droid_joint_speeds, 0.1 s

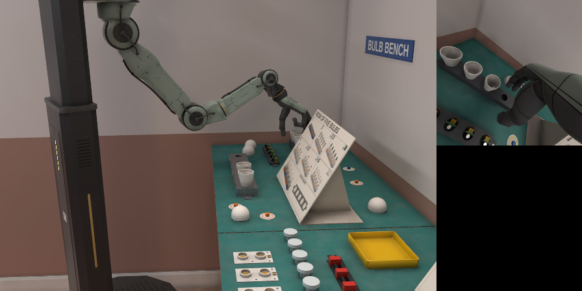R joints 13 33 86 -10 -83 15, 749 -167 131, -1 1 -100, 87 -49 -1, 72, tips 19 11 149, 31 101 150, 8 101 150, -14 49 79. Torso joints 640. Base. Camera -460 -1529 593, 50 82 -28, 85 -53 -2

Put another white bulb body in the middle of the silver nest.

[-0.17, 0.47, -0.87, -0.11, 0.36, 0.23, 0.38, 0.000, 0.000, 0.000, 0.000, 0.000, 0.000, 0.000, 0.000, 0.000, 0.000, 0.000, 0.000, 0.000, 0.000, 0.000, 0.00]
